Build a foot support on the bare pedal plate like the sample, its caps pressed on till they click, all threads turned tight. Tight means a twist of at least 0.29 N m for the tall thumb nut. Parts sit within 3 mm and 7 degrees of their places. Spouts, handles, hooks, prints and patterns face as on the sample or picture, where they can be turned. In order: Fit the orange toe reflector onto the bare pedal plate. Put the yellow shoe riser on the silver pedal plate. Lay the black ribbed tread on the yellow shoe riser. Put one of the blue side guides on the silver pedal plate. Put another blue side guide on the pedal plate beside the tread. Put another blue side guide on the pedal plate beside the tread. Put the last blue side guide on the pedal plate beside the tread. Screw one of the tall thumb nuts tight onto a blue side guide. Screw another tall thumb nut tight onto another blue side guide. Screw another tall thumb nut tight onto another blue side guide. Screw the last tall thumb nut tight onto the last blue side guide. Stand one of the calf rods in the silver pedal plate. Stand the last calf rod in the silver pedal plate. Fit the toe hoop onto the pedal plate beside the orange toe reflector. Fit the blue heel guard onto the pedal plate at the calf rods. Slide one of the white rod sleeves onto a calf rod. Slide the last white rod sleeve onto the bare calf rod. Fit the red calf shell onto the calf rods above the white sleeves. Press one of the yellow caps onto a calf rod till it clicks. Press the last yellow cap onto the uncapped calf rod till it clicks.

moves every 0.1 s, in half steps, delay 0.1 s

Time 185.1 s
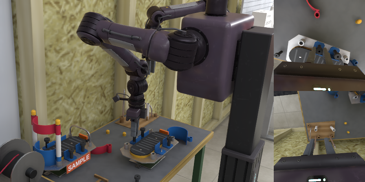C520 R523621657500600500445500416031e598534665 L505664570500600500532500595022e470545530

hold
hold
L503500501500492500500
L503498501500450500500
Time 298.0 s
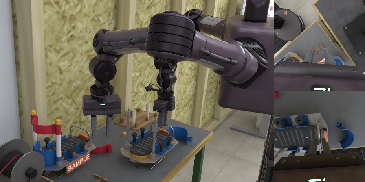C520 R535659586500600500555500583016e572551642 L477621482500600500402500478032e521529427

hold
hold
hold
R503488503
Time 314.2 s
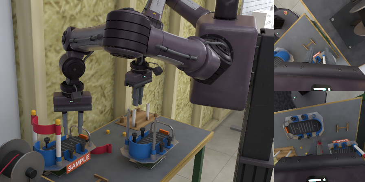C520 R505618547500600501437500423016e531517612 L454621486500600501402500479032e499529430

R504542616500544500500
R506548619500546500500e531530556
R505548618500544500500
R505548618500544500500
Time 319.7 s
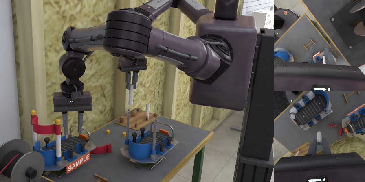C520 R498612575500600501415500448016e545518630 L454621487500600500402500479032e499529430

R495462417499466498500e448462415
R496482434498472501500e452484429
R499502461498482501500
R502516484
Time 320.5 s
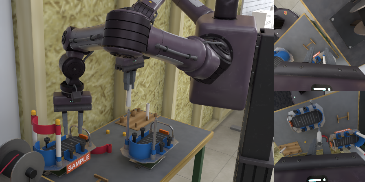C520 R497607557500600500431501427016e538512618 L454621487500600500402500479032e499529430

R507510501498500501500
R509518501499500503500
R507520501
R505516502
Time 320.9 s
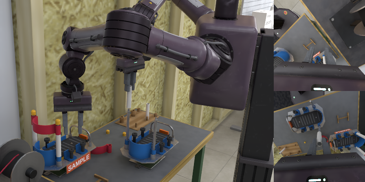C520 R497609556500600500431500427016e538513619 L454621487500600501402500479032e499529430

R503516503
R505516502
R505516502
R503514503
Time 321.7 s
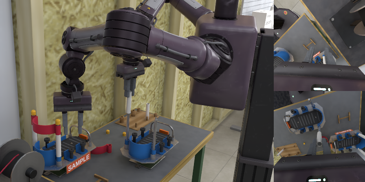C520 R497615556499600500431500427016e535516618 L454621487500600500402500479032e499529430

R505502502
R505514502
R503528503
R503542503
R503554503
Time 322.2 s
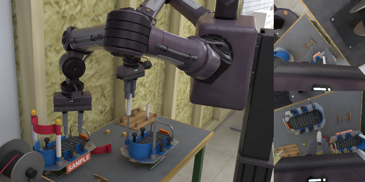C520 R497617556499600500431500427016e534517618 L454621487500600501402500479032e499529430

R503564503
R503568501
R504564500
R503558503
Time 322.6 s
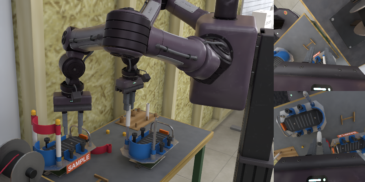C520 R497631556500600500431500427016e529524617 L454621487500600500402500479032e499529430

R503550503
R505542502
R503534503
R503526503
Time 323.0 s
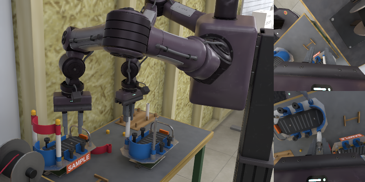C520 R497642556499600500431500427016e526531615 L454621487500600500402500479032e499529430

hold
R503504503
hold
hold
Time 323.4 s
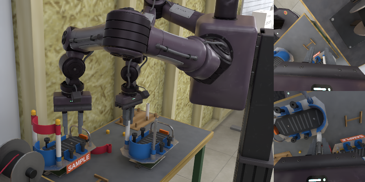C520 R497645556499600500431499427016e525533615 L454621487500600501402500479032e499529430

R505502502500500500511
hold
hold
hold
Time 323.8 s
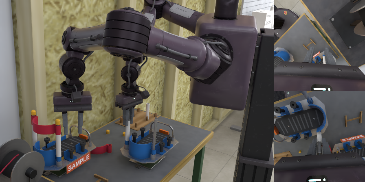C520 R497645556499600500431500427016e525533615 L454621487500600500402500479032e499529430

hold
R503502501
hold
hold
R503498503
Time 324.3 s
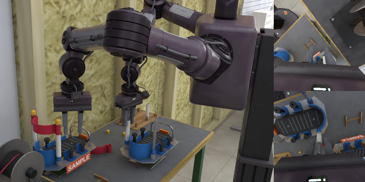C520 R497645556499600500431500427027e524533615 L454621487500600500402500479032e499529430

R503486503
R503470503
R503444503
R505422502
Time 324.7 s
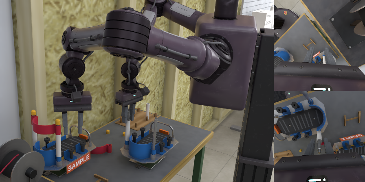C520 R497638556499600500431499427027e527528616 L454621487500600500402500479032e499529430

R505418507500504500500
R507428512500512500517
R511452530503528501500e514478503
R516478552503546501500e514492513
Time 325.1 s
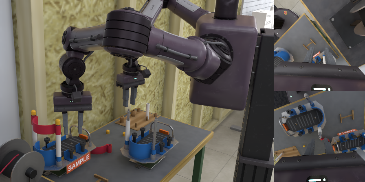C520 R498623558499600500426499432027e532522619 L454621487500600501402500479032e499529430

R520506572505566502500
R524526587507580501500
R528536595507586501500
R529538598507590501500
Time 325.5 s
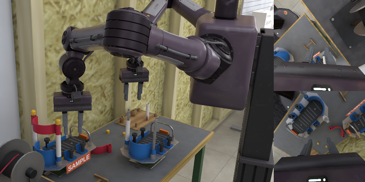C520 R501625574499600505402500479044e539522628 L454621487500600500402500479032e499529430

R529538598508592499500
R530538596508592499500e515530524
R531538598507592497500e516528522
R530536596507590495500
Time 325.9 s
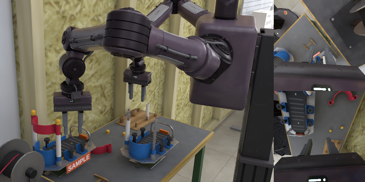C520 R507633596505599509412500547044e548530640 L454621487500600501402500479032e499529430

R532538595506590493500
R532538595506590493500
R531538593506590493500
R531536593503590492500
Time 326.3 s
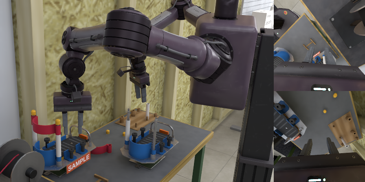C520 R512641616516599506462500593044e558537648 L454621487500600501402500479032e499529430

R531536591501592493500e515528511
R528538590499592494500e512524508
R527538588499590492500
R527536588497590493500
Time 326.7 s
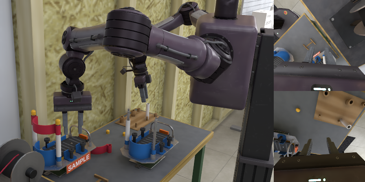C520 R518650636522597492532500595044e569544653 L454621487500600501402500479032e499529430

R524536587496588495500
R524536586496584495500
R521530574496572495500
R514524559497560497500
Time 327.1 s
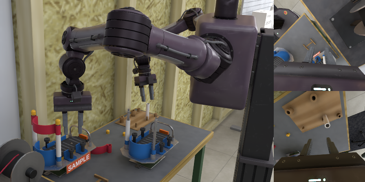C520 R523657655516596476583500555044e575551655 L454621487500600500402500479032e499529430

R510518539497540499500
R506510524498524501500
R505504511
hold
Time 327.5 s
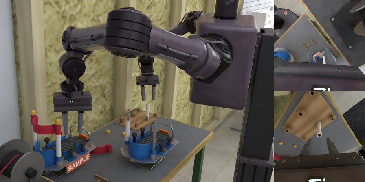C520 R524660662509595470595500530044e577554655 L454621487500600501402500479032e499529430

hold
hold
R503502503
R503508503
R503518501
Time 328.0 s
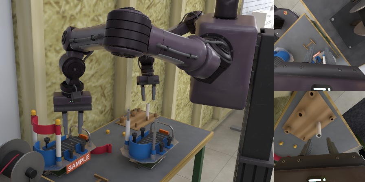C520 R524660663509595470595500531044e577554655 L454621487500600501402500479032e499529430

R502530499
R501542502
R503544503502502499500
R503534501
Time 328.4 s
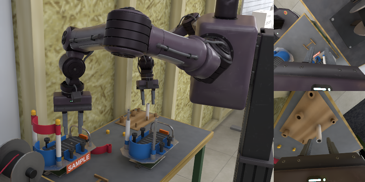C520 R524668663510595470595500531044e575557655 L454621487500600501402500479032e499529430

R503518501501500502500
hold
R504502500
hold
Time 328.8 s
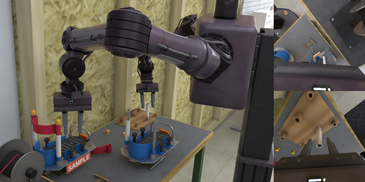C520 R524671663509595471595500530044e573559655 L454621487500600500402500479032e499529430

R503502501500500500460
R503502501500500500460
R504502500500500500460
hold
hold
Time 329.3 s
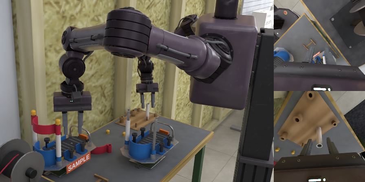C520 R524671663509595471595500530044e573559655 L454621487500600501402500479032e499529430

R503500501500500500463
hold
hold
hold
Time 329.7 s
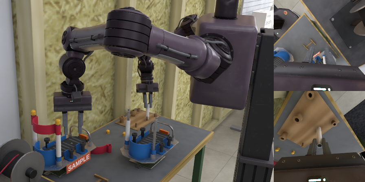C520 R524671663509595471595500530016e573559655 L454621487500600500402500479032e499529430

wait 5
R502502499
hold
hold
hold
R504488500
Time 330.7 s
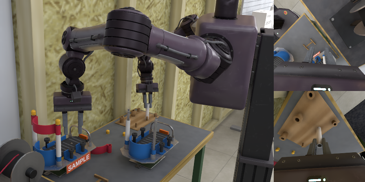C520 R523671663509595471595500530016e573559655 L454621487500600500402500479032e499529430

R504472500
R503462501
R503458497
R505460481500494500500
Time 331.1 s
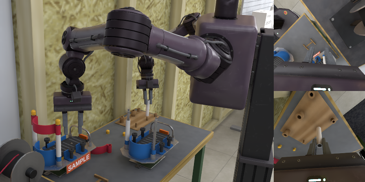C520 R523664662509595471595500530016e576557655 L454621487500600500402500479032e499529430

R505466461500484500500
R504464433497474499500
R503458410497468499500
R502454399500464500500
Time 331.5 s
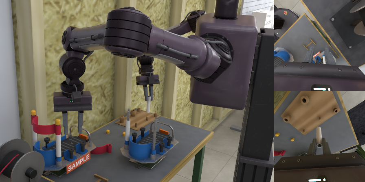C520 R524656651513595472590500544016e580553656 L454621487500600500402500479032e499529430

R504452394500462500500
R504454392500462500500
R504454392497462499500e440478491
R502454393497460499500e422468486
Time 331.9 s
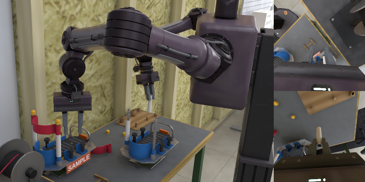C520 R524645627520595478574500568016e581551656 L454621487500600500402500479032e499529430

R503454394499460498500e411458480
R503454394500462500500e402448470
R504454394498462501500e401444462
R503454394497462499500e393438448
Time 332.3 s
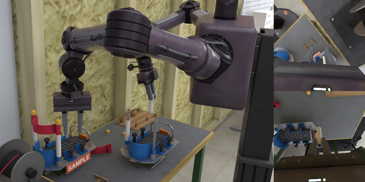C520 R524634603526595486550499587016e569542653 L454621487500600500402500479032e499529430

R503454394499462498500e387440433
R500452393498460501500e393440422
R502454393498460501500e398440409
R503454394499462498500e404450402
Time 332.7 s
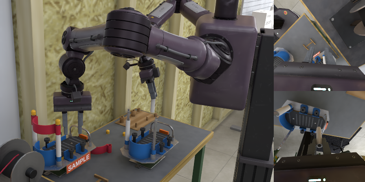C520 R524624579530595494522499598016e551529642 L454621487500600500402500479032e499529430

R500452393499462498500e409464395
R500454393497462499500e422468390
R501456395498462501500e433468385
R501462406498466501500e445474387
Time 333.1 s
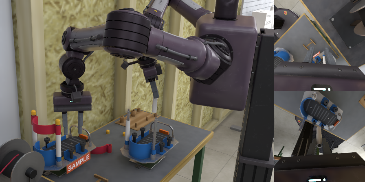C520 R524612553530595504489499599016e533517617 L454621487500600500402500479032e499529430

R502472419497472499500e458480396
R503490446497480499500
R503502471498488501500
R504506489
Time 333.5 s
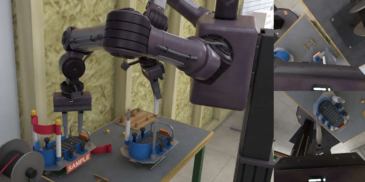C520 R524608540530595509473500596016e529514605 L454621486500600501402500479032e499529430

hold
R505502502500500500500
hold
R505502502
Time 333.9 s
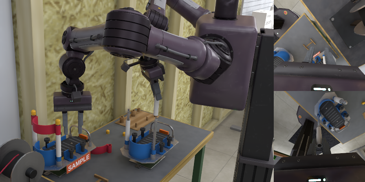C520 R524609539529595508472500596016e528514603 L454621487500600500402500479032e498529430

R508508503502500499500
R511514504
R508516503
R505514502
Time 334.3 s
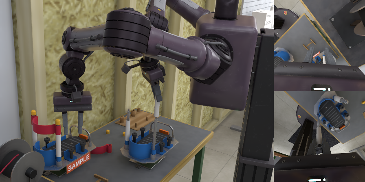C520 R524611539530595509472499596016e528515602 L454621487500600501402500479032e499529430

R505516502
R505518502
R505518502
R505514502
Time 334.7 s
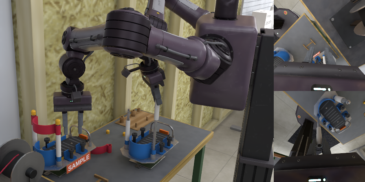C520 R525614539530595509472499596016e526517602 L454621487500600500402500479032e499529430

R505508502
hold
hold
R504514500
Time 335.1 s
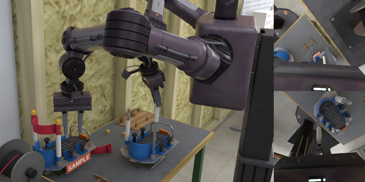C520 R525615539530595509472499596016e526518602 L454621487500600500402500479032e499529430

R504530500
R503544503
R503552503
R503562503
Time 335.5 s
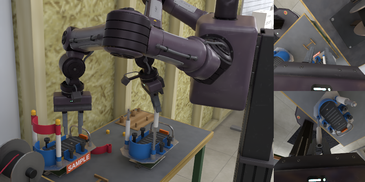C520 R525622540530595509472499596016e524521601 L454621487500600501402500479032e499529430

R501568502
R501566502
R503558501
R503550503
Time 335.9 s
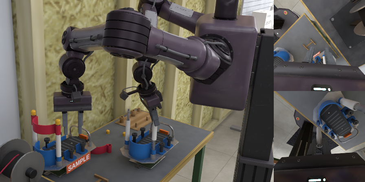C520 R524637539530595509472499596016e519529598 L454621487500600500402500479032e499529430

R503542503
R505534502
R505526502
R503514503
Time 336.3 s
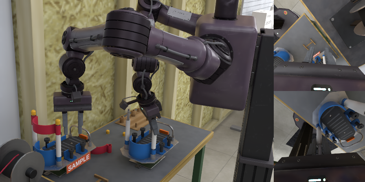C520 R524645539530595509472499596016e517535596 L454621487500600500402500479032e499529430

hold
R503502503
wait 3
R503502503500500500511
hold
hold
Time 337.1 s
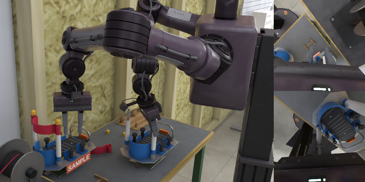C520 R524646540530595509472500596016e517536595 L454621487500600500402500479032e499529430

hold
hold
hold
hold
hold
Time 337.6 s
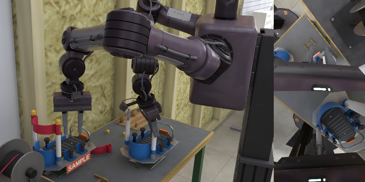C520 R524646540530595509472500596027e517536595 L454621487500600500402500479032e499529430

R504486500
R504468500e503478486
R505444502
R503426503
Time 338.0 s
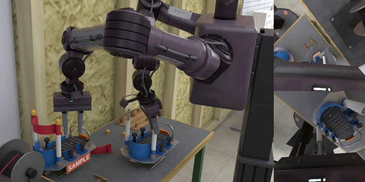C520 R524641539530595509472500596027e518533596 L454621487500600500402500479032e499529430

R502424504
R496434506500500500503
R474452520500498504500
R448470535498496510500
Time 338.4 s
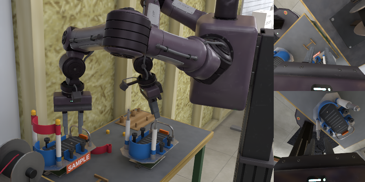C520 R522625540529595509472500596027e522524600 L454621487500600500402500479032e499529430

R423488548497494512500
R405500558496492515500e507486495
R399506563494492518500e502492495
R398508566494492518500e496502495
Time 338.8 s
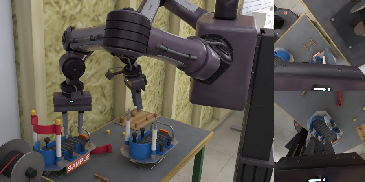C520 R503623551519598507467500594030e527519605 L454621487500600500402500479032e499529430

R399510563494492518500e490510491
R400514562494492518500e486518488
R410530558494492516500e477532486
R424550550495494513500e468544481
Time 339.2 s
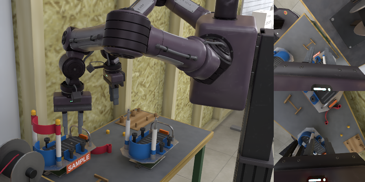C520 R478627565505600502461500592030e528520610 L454621487500600500402500479032e499529430

R448572535496496511500e460560478
R473588518e457582481
R494596507e459590481
R504598500e463598479
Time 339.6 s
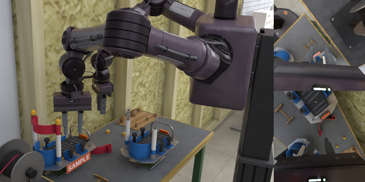C520 R469642570501600500459500591030e524529610 L454621487500600500402500479032e499529430

R506596499501500502500e467596475
R507596501e474594474
R507594501
R507588501
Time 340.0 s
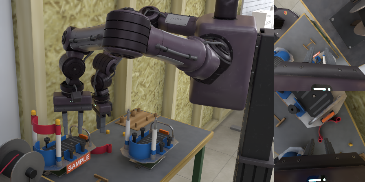C520 R469663570501600500459500591030e520547611 L454621487500600501402500479032e499529430

R505564502
R505540502
R503518503
hold
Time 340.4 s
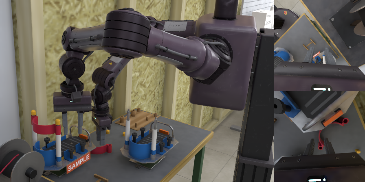C520 R469675570501600500459500591030e518557608 L454621487500600501402500479032e499529430

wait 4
R506500504
hold
hold
hold
R505512502
